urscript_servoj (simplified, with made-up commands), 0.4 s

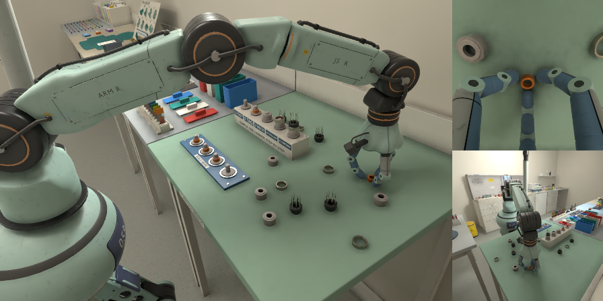R joints 5 63 42 1 67 -82, 673 -60 15, 1 0 -100, 22 98 0, 29, tips 0 -22 146, 19 11 146, -19 11 147. Torso joints 277. Base. Camera 259 -559 497, 13 83 -54, 97 -22 -11
servoj([0.0878, 1.0931, 0.7358, 0.0149, 1.1709, -1.4396])
rq_move(204)
set_thumb([0.000, -0.022, 0.146])
set_index([0.019, 0.011, 0.146])
set_middle([-0.019, 0.011, 0.147])
set_torso([0.277])
set_base([0.000, 0.000, 0.0000])

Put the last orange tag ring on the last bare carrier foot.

servoj([0.0878, 1.0965, 0.7329, 0.0139, 1.1725, -1.4392])
rq_move(225)
set_thumb([0.000, -0.016, 0.146])
set_index([0.013, 0.008, 0.146])
set_middle([-0.012, 0.008, 0.147])
